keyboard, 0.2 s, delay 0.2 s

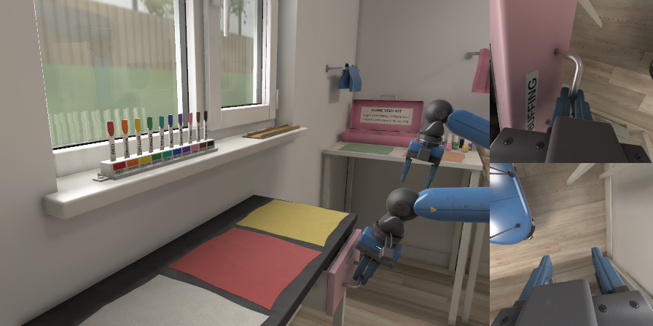R 546 301 1051, -15 99 9, -86 -17 49, 61. L 299 479 783, -30 94 18, 81 35 -47, 10. Base. Camera 1163, 0 23 97, 100 0 0

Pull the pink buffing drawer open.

L> d16 s10 x10
